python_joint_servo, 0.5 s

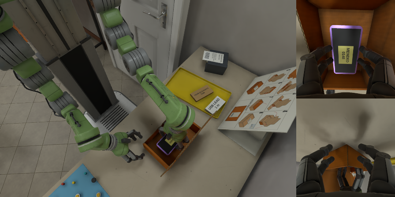R joints 2 -11 33 99 68 -118 -95, 519 -98 849, 37 45 -81, -77 63 0, 64, tips 19 -40 147, 18 40 146, -18 40 147, -18 -40 146. L joints -17 26 47 30 46 -128 -118, 609 37 853, 0 0 -100, 100 -2 0, 66, tips 19 41 146, 18 -41 146, -18 -41 146, -18 41 146. Torso joints 656. Base. Camera 688 -170 1578, -36 34 -87, 73 68 -4
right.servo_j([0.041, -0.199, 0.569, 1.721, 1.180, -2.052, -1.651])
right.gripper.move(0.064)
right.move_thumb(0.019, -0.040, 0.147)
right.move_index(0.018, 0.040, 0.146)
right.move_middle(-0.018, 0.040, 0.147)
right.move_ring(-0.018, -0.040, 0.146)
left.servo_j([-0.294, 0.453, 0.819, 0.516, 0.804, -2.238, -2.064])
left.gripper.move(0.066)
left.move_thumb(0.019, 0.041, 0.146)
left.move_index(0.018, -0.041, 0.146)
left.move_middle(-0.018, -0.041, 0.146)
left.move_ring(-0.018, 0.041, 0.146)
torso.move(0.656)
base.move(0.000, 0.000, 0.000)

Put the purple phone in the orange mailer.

right.servo_j([0.041, -0.198, 0.568, 1.720, 1.180, -2.052, -1.650])
right.move_thumb(0.019, -0.041, 0.147)
right.move_index(0.018, 0.039, 0.146)
right.move_ring(-0.018, -0.039, 0.146)
left.servo_j([-0.294, 0.451, 0.725, 0.541, 0.732, -2.119, -2.137])
left.gripper.move(0.051)
left.move_thumb(0.019, 0.025, 0.144)
left.move_index(0.018, -0.017, 0.142)
left.move_middle(-0.018, -0.017, 0.142)
left.move_ring(-0.018, 0.016, 0.142)
